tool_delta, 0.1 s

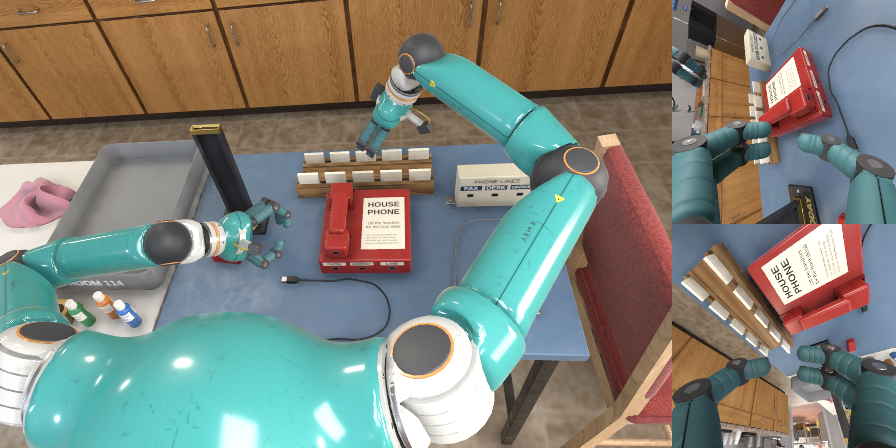R -6 636 739, -37 90 23, -52 1 -85, 25, tips 0 -22 129, 12 20 131, -12 20 131. L -190 695 569, 65 58 48, -27 78 -57, 25, tips 0 22 130, 12 -20 131, -12 -20 131. Base. Camera 880, -10 76 64, 99 13 0

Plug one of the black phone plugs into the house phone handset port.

R500500500500500500500t500499500i500500500m500500500 L501515488476484478501t500500500i500500500m500500500
